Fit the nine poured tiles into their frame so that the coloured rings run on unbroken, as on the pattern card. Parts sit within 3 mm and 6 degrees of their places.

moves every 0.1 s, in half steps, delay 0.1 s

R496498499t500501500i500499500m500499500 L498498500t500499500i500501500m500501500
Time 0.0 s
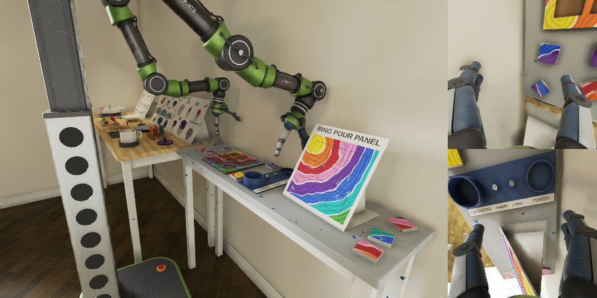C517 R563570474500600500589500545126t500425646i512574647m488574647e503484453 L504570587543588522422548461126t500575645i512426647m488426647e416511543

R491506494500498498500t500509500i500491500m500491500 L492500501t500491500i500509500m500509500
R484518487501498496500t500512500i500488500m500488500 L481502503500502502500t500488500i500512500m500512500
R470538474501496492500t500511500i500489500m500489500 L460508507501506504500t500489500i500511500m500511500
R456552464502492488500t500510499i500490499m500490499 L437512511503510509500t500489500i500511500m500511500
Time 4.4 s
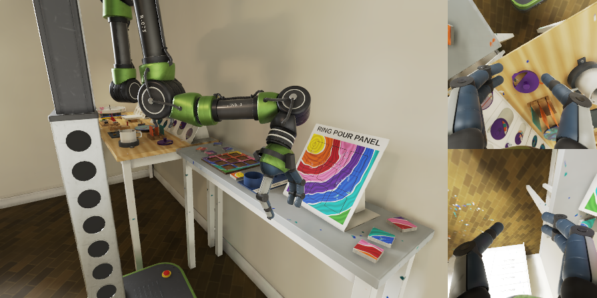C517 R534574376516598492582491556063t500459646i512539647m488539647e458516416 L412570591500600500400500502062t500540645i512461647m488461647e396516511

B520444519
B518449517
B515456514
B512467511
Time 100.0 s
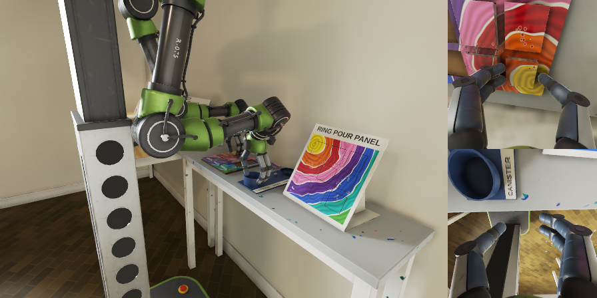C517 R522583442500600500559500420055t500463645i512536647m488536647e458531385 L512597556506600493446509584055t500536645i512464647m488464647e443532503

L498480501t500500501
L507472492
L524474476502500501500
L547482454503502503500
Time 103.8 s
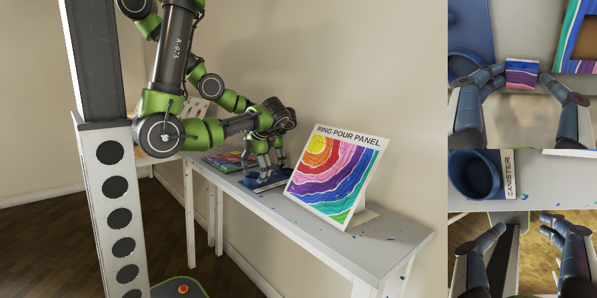C517 R522583442500600500559500420055t500463645i512536647m488536647e458531385 L555600515501600498451502587056t500537645i512464647m488464647e483511495

Lt500495500i500505500m500505500
Lt500495500i500505500m500505500
Lt500497499i500502499m500502499
Lt500494499i500505499m500505499
Lt500490497i500508498m500508498
Lt500490498
L498492499t500490498i500508499
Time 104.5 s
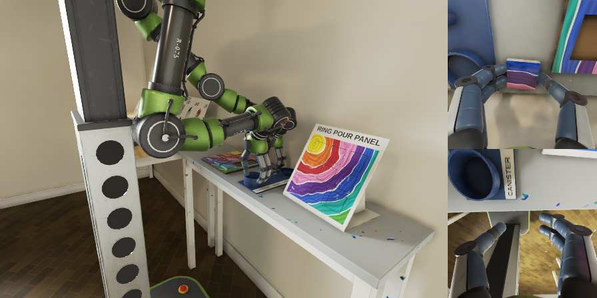C517 R522583442500600500559500420055t500463645i512536647m488536647e458531385 L555600515501600498451502587047t500532645i512467646m488468646e483511495

L496488499m500508499
L496488499
hold
hold
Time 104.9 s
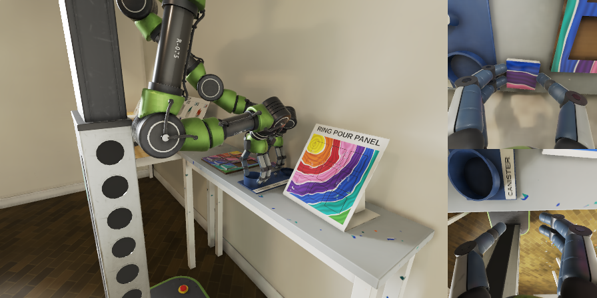C517 R522583442500600500559500420055t500463645i512536647m488536647e458531385 L555599515500600498451502587047t500532645i512467647m488468647e482512495

hold
R498498499
R498490499e504494501 L498488501e500492500
R498472499e504476501 L498470501e500474500
R498454499e504460501 L498452501e500458500
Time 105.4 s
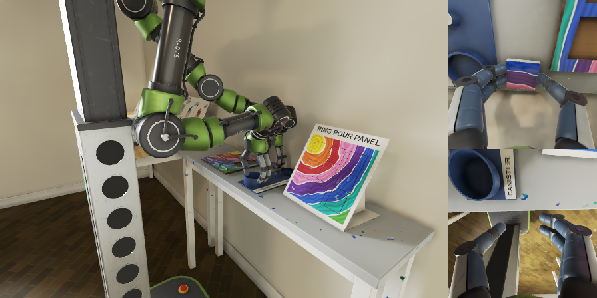C517 R522581442500600500559500420055t500463645i512536647m488536647e458530385 L555597515501600498451502587047t500532645i512467647m488468647e482511495

R498440501e504450501 L498438499e498452499
R498438501e504450501 L496436499e496452499
R498442501e504450501 L496442499e498450499
R498450499e504450501 L496452499e504446501
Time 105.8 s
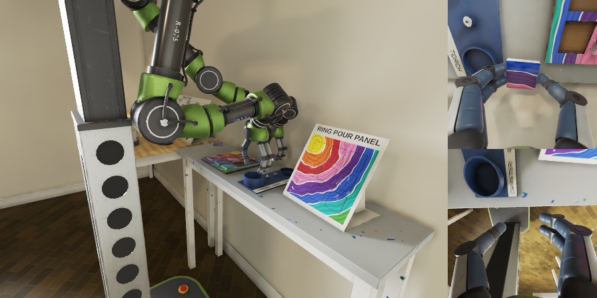C517 R522571442500600500559500420055t500463645i512536647m488536647e458521385 L555586515501600498451502587047t500532645i512467647m488468647e481503495

R498464499e502452501 L498464501e510442501
hold
hold
hold
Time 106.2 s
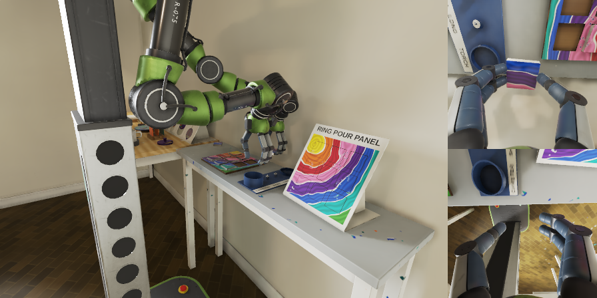C517 R523566442500600500559500420055t500463645i512536647m488536647e458515385 L555582515501600498452502587047t500532645i512467647m488468647e482496495

hold
L498496499
hold
L496498499501498498500
L490500499502492499500
L484502499503482497500
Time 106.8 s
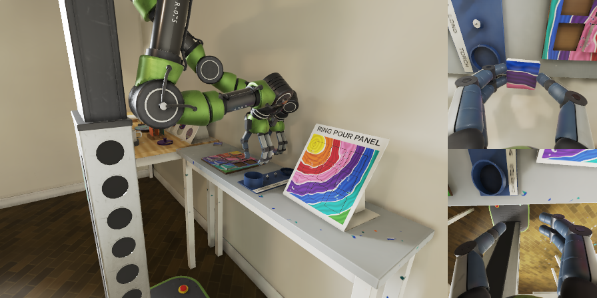C517 R523566442500600500559500420055t500463645i512536647m488536647e458515385 L555582515501600498451502587047t500532645i512467647m488468647e482496495

L477504499503470497500
L473506500502458494500
L468508503502446492500
L467510507500438492500
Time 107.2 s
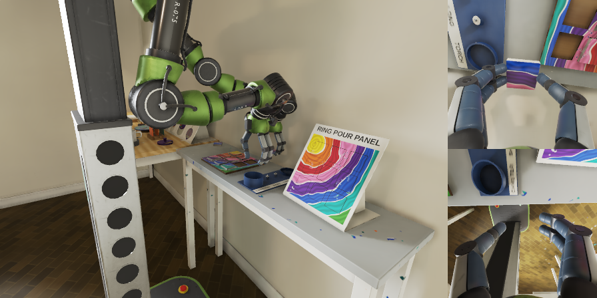C517 R523566442500600500559500420055t500463645i512536647m488536647e458515385 L551583515504600501435502576047t500532645i512467647m488468647e479499495

L466512509500432492500
L467512511498428491500
L467512511498426491500
L467514513497424491500
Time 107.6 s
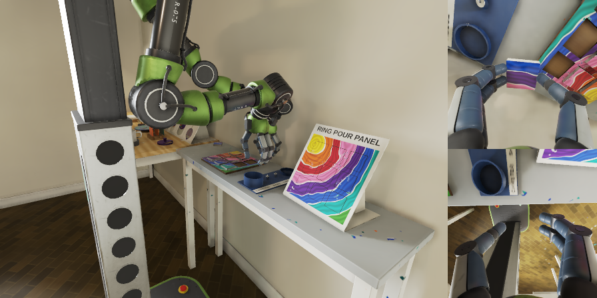C517 R523566442500600500559500420055t500463645i512536647m488536647e458515385 L547585516508600503412506548047t500532645i512467647m488468647e477500497

L467514513497424491500
L468514517495424490500
L466514521494426494500
L467514526490428497500
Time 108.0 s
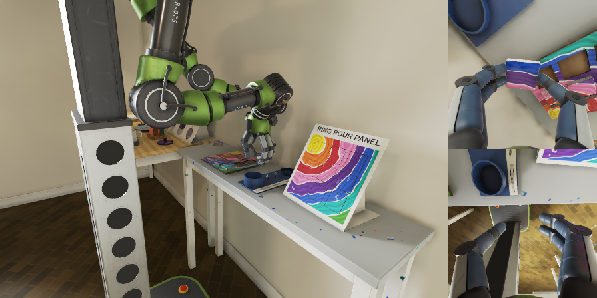C517 R523566442500600500559500420055t500463645i512536647m488536647e458515385 L541589519512599506401512497047t500532645i512467647m488468647e470504501

L464516529489434503500
L464516531489444507500
L463516526490456512500
L466514521490468512500
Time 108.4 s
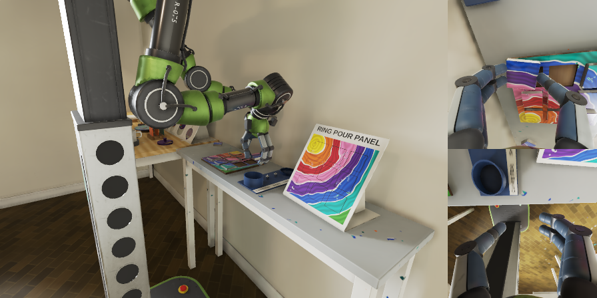C517 R523566442500600500559500420055t500463645i512536647m488536647e458515385 L535592524508600505409509459047t500532645i512467647m488468647e469504506

L470510516493478510500
L476506511496488507500
L486502504497494503500
hold
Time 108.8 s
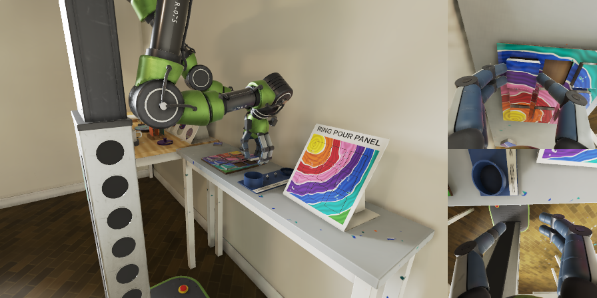C517 R523566442500600500559500420055t500463645i512536647m488536647e458515385 L530594527502600501415502447047t500532645i512467647m488468647e469503509

hold
hold
hold
L500508500
L502518501498498499500
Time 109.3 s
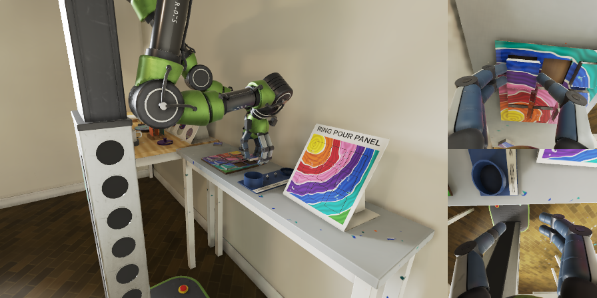C517 R523566442500600500559500420055t500463645i512536647m488536647e458515385 L530594527501600500416501446047t500532645i512467647m488468647e470503509

L500520500
L500516500
L498510499
L498506499
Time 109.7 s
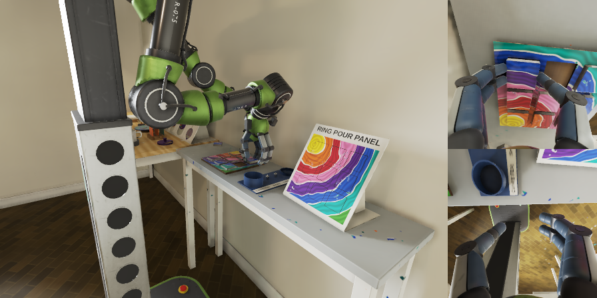C517 R523566442500600500559500420055t500463645i512536647m488536647e458515385 L530598527501600499416501446047t500532645i512467647m488468647e473500510

R496498499
hold
hold
hold
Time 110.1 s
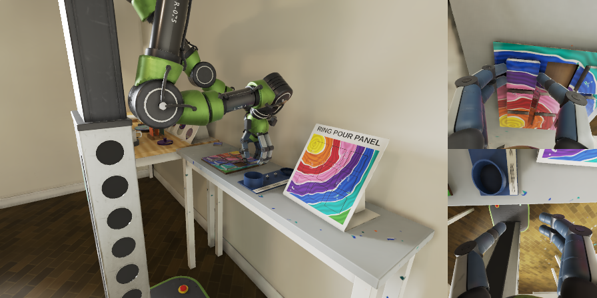C517 R522566442500600500559500420055t500463645i512536647m488536647e458515385 L530598527502600500416501446047t500532645i512467647m488468647e473500510

L496496499498500499500
L496494499
L496496499
L499500498498500499500
L499502498
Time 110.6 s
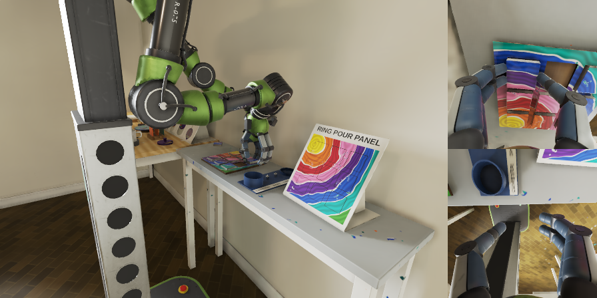C517 R522566442500600500559500420055t500463645i512536647m488536647e458515385 L530598527502600499416501446047t500532645i512467647m488468647e472501510

hold
hold
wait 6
L499500498t500495499i500504499m500504499
Lt500501500i500501500m500501500
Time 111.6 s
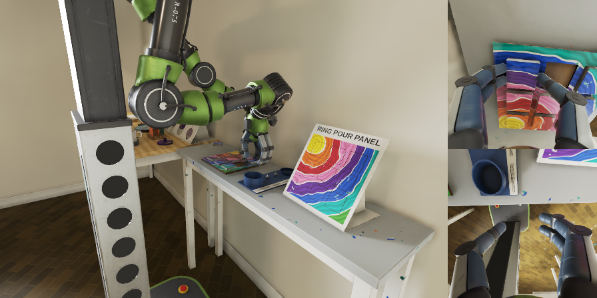C517 R522566442500600500559500420055t500463645i512536647m488536647e458515385 L530598527502600498416501446047t500532645i512467647m488468647e473500511

Lt500502500i500498500m500498500
Lt500503500i500497500m500497500
Li500497500m500496500
hold
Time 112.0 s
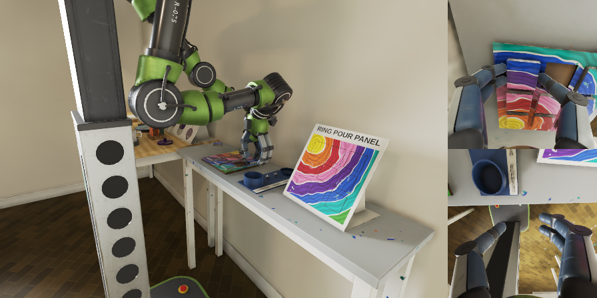C517 R522566442500600500559500420055t500463645i512536647m488536647e458515385 L530598527502600498416501446052t500535645i512465647m488466646e473500511

Lt500501500
Lt500501500m500497501
hold
hold
hold
Lm500497500
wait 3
L496484499t500504500i500496500m500493500
L496468501
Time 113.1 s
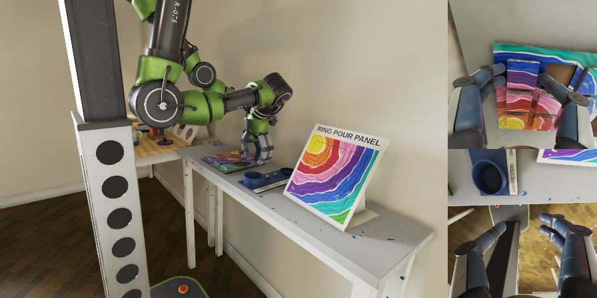C517 R522566442500600500559500420055t500463645i512536647m488536647e458515385 L530598527502600498416501446055t500536645i512464647m488463646e473500511

L495462503500502500500m500497500
L494468505500506500500m500501500
L493484510502512499500
L490496520503518497500m500502500
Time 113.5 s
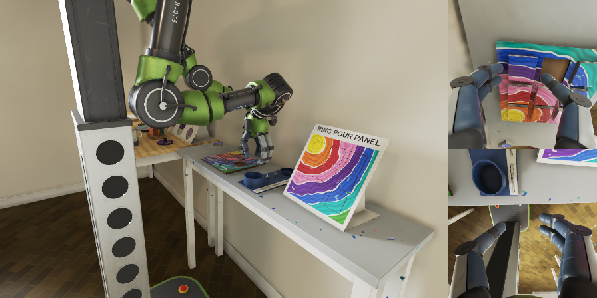C517 R522566442500600500559500420055t500463645i512536647m488536647e458515385 L530592528502600498415501447063t500540645i512461647m488459647e469503509

L485502529504524495500t500501501
L481502536504532493500
L471500546506542494500
L464498558508552494500
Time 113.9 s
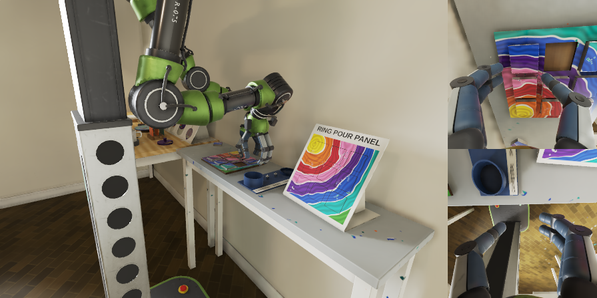C517 R522566442500600500559500420055t500463645i512536647m488536647e458515385 L527593534506600500406506465063t500541646i512461647m488460647e465506509

L455498572507562496500
L454498584507568498500
L451498592506572502500
L450498596507574504500
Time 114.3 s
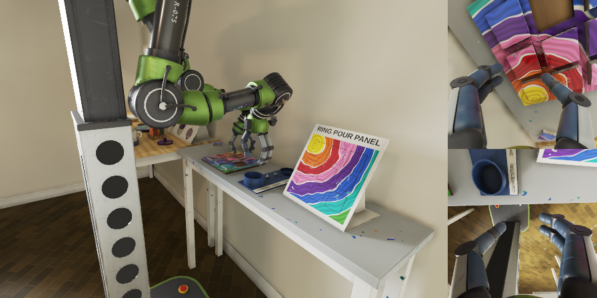C517 R522566442500600500559500420055t500463645i512536647m488536647e458515385 L519593548508600500400508504063t500541646i512461647m488460647e459508510

L450496596507576504500
L448498595505576504500
L451496594505576504500
L449498593505576506500
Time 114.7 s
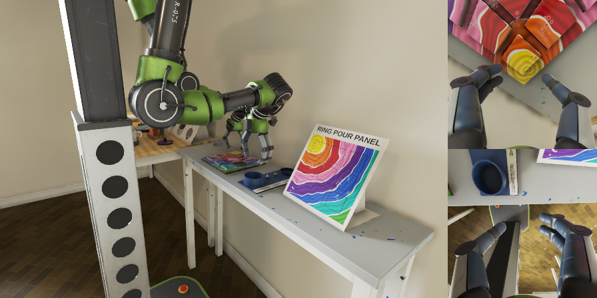C517 R522566442500600500559500420055t500463645i512536647m488536647e458515385 L511592565506600499413506549063t500541646i512461647m488460647e453510512

L451498594505576504500
L451498594505576504500
L451498592504576501500
L453498592504576501500
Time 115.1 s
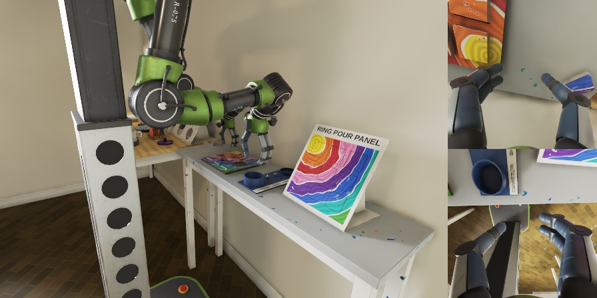C517 R522566442500600500559500420055t500463645i512536647m488536647e458515385 L502592582503600498444503583063t500541646i512461647m488460647e448512514

L452500590504574501500
L454500590504574501500
L456498583502570501500
L460498576502564501500
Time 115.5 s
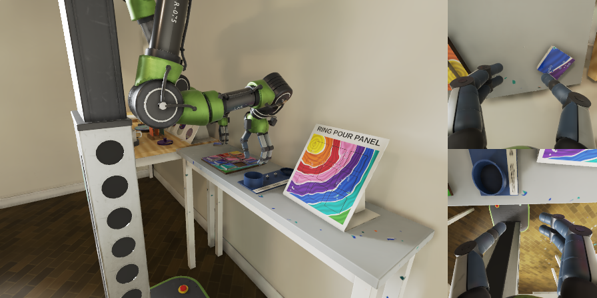C517 R522566442500600500559500420055t500463645i512536647m488536647e458515385 L495592596501600498481502598063t500541646i512461647m488460647e444512516

L467498561502552501500
L475498549502540501500
L484504531502524501500
L492512514501514498500
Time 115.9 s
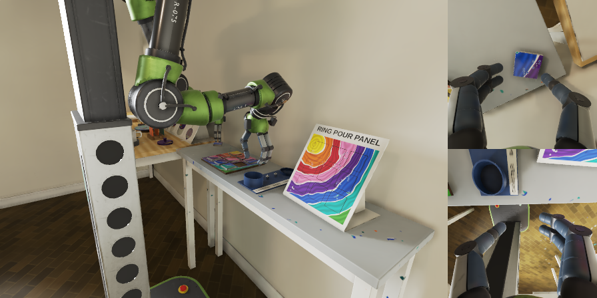C517 R522566442500600500559500420055t500463645i512536647m488536647e458515385 L489592608499600498513502599063t500541646i512461647m488460647e442511522

L495514503
hold
hold
L501500498
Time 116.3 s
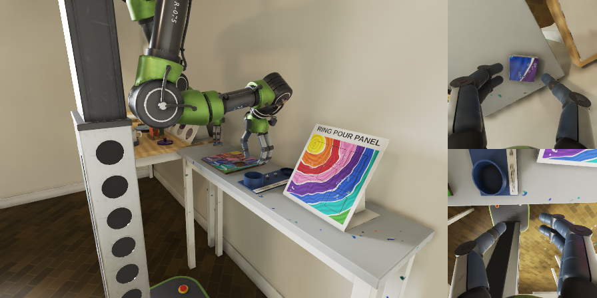C517 R522566442500600500559500420055t500463645i512536647m488536647e458515385 L489594608500600498516502599063t500541646i512461647m488460647e442511523

hold
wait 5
L499496498
hold
hold
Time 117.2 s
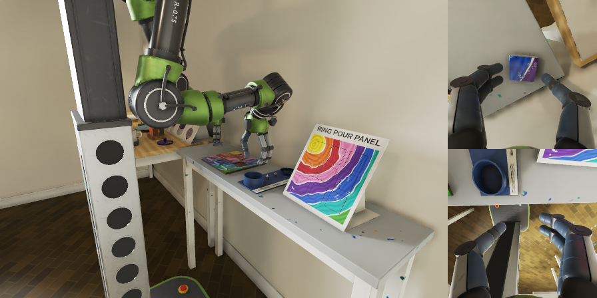C517 R522566442500600500559500420055t500463645i512536647m488536647e458515385 L489595608500600498516502599063t500541646i512461647m488460647e442511523

hold
L499518498
L496536499
L496536499
L498520501
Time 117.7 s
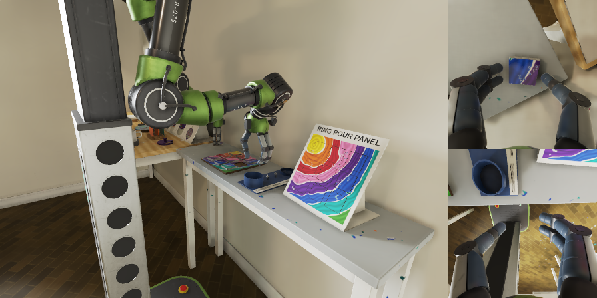C517 R522566442500600500559500420055t500463645i512536647m488536647e458515385 L489599608500600498516502599063t500541646i512461647m488460647e442510524

hold
L499500498
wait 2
Lt500495500i500505500m500505500
hold
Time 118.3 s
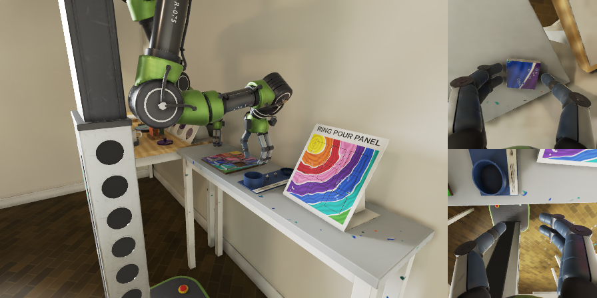C517 R522566442500600500559500420055t500463645i512536647m488536647e458515385 L489600608500600498516502599063t500541646i512461647m488460647e443509525

Li500505500m500505500
Lt500495500i500505500m500505500
Lt500495500i500505500m500505500
Lt500494500i500505500m500505500
Lt500499500i500501500m500501500
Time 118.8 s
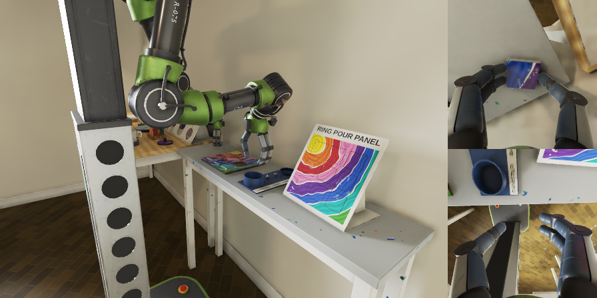C517 R522566442500600500559500420055t500463645i512536647m488536647e458515385 L489600608500600498516502599049t500534646i512467647m488467647e443509525

Lt500496498i500503499m500502499
Lt500492498i500506499m500505499
Lt500489497i500508498m500508498
L499494498m500508499
L499488498i500509498
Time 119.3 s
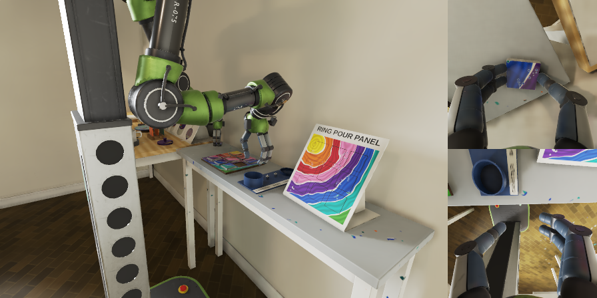C517 R522566442500600500559500420055t500463645i512536647m488536647e458515385 L489600608500600498516502599047t500532645i512468647m488468646e443509525

L499486498m500508499
hold
hold
hold
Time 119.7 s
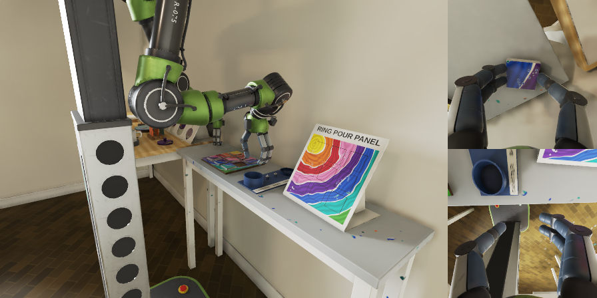C517 R522566442500600500559500420055t500463645i512536647m488536647e458515385 L489599608500600498516502599047t500532645i512468646m488468646e442510525

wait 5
L504490480502496501500
L512482460502492501500
L520474433502486501500
L524468413502482501500
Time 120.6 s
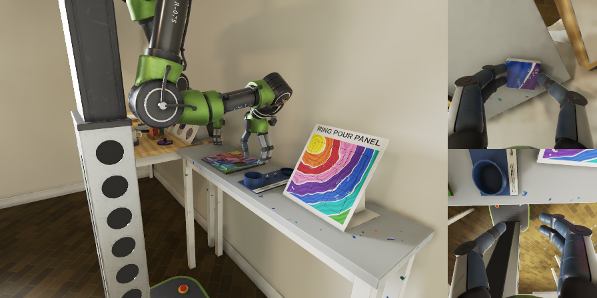C517 R522566442500600500559500420055t500463645i512536647m488536647e458515385 L490597605500600499513501599047t500532645i512468646m488468646e441512519

L529468396502476501500
L534472387502474501500
L536478381502472501500
L537484379501472502500
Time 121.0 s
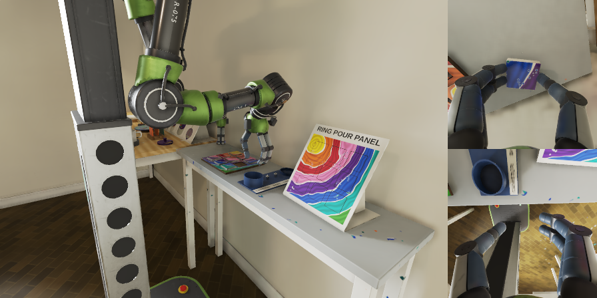C517 R522566442500600500559500420055t500463645i512536647m488536647e458515385 L495592589500600500501500600047t500532645i512468646m488468646e438515510

L537490379501472502500
L537496379502472501500
L537498378502472501500
L538500376502472501500
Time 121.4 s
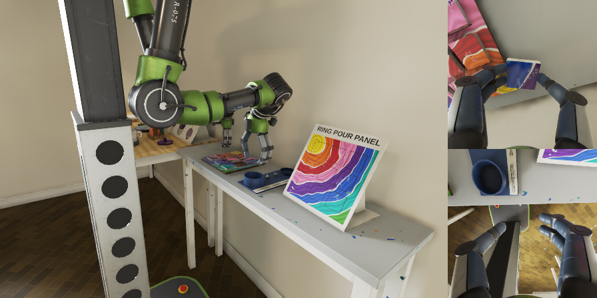C517 R522566442500600500559500420055t500463645i512536647m488536647e458515385 L501590568499600502484497599047t500532645i512468646m488468646e435517501

L539500378502472501500
L537502378500472500500
L537506378499472502500
L537506379499474502500
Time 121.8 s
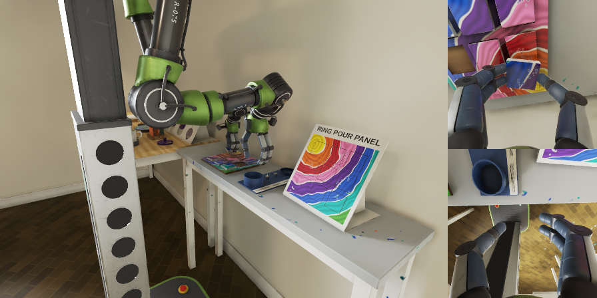C517 R522566442500600500559500420055t500463645i512536647m488536647e458515385 L508590546499600505467495594047t500532645i512468646m488468646e436517497

L534508387501474502500
L531510397502476501500
L525512418500482500500
L519510437500486500500
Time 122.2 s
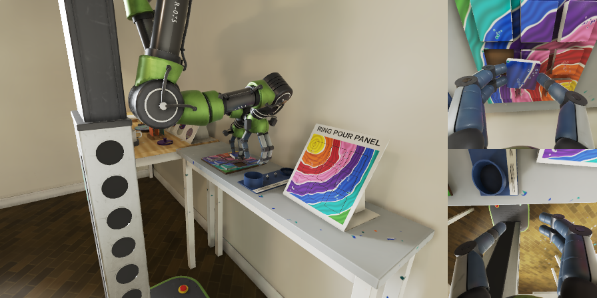C517 R522566442500600500559500420055t500463645i512536647m488536647e458515385 L515592524497600506451493587047t500532645i512468646m488468646e443516493

L509506465
hold
L499500496
hold
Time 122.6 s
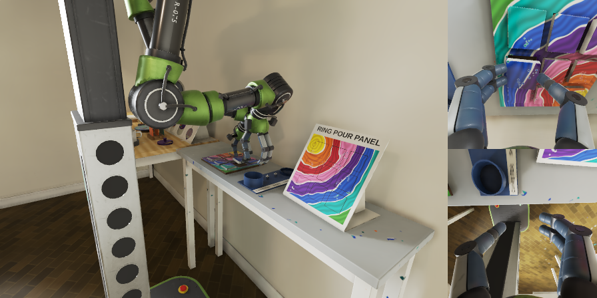C517 R522566442500600500559500420055t500463645i512536647m488536647e458515385 L516593518497600506447493584047t500532645i512468646m488468646e445516493

L498500499498500499500
hold
hold
L498498499
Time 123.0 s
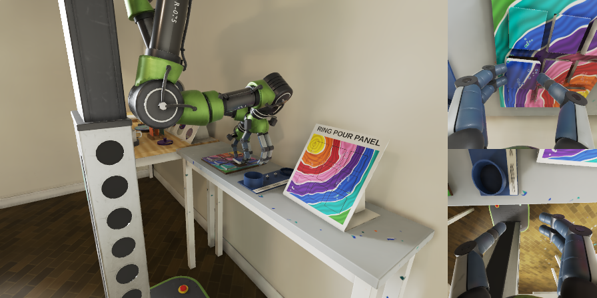C517 R522566442500600500559500420055t500463645i512536647m488536647e458515385 L517594518497600505447494584047t500532645i512468646m488468646e445516493

hold
hold
L498498501
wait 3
L498508501501500498500
L498516501499498496500
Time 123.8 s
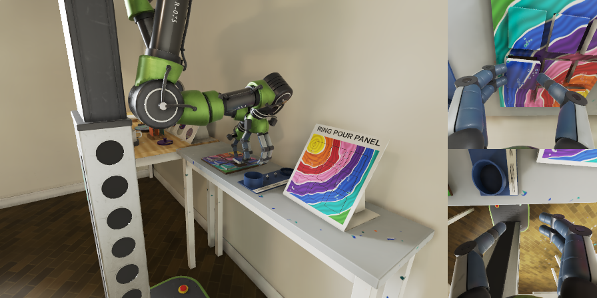C517 R522566442500600500559500420055t500463645i512536647m488536647e458515385 L517594518497600505447494584047t500532645i512468646m488468646e445516493

L498520501
L498516501
L500510500
L498506499
